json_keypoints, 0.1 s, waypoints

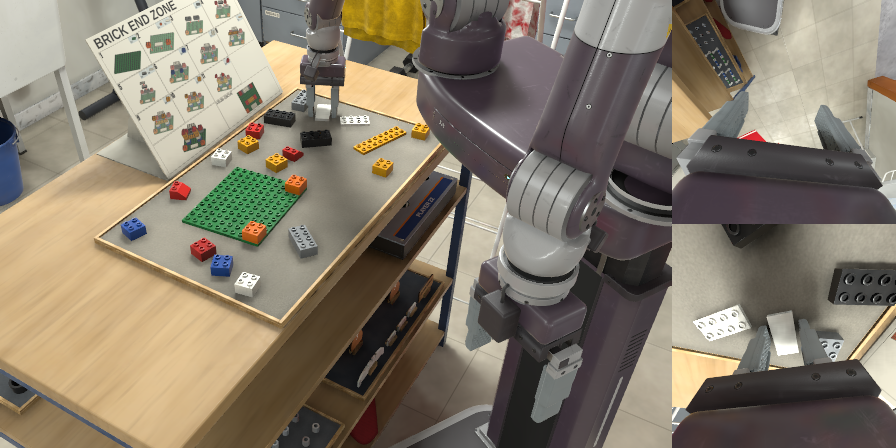R 32 -659 20, 1 0 -100, 83 -56 0, 41. L 316 265 259, 0 0 -100, 0 100 0, 94. Base. Camera 713 592 832, -39 -68 -62, -87 49 1
{"right": {"points": [31.7, -659.8, 140.2, 7.1, -642.2, 20.1, 57.9, -676.5, 20.3]}, "left": {"points": [316.4, 264.6, 379.3, 316.3, 321.7, 259.3, 316.3, 207.7, 259.3]}, "base": [0.0, 0.0, 0.000]}

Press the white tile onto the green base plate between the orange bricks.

{"right": {"points": [31.8, -659.6, 140.8, 7.5, -641.6, 20.7, 58.6, -675.5, 20.9]}, "left": {"points": [316.8, 265.8, 378.7, 316.8, 322.8, 258.7, 316.8, 208.8, 258.7]}}
